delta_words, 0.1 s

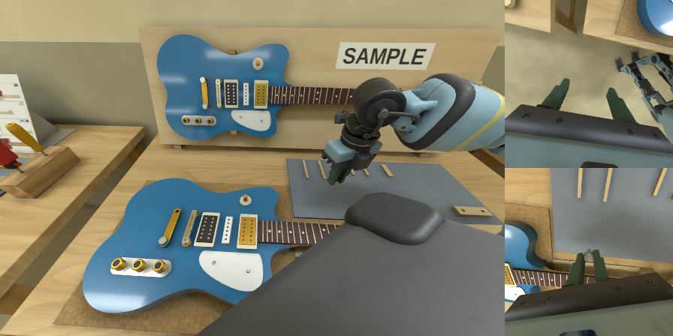R 225 340 299, 1 100 0, 96 -1 29, 16. L -464 272 -92, 0 100 -1, 100 0 -8, 70. Base. Head -32 45. Camera 1303, 0 71 71, 100 0 0

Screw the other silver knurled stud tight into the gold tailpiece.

R left 57 near 3 ccw 10 close 8 L right 0 close 1 B500500500 E501500
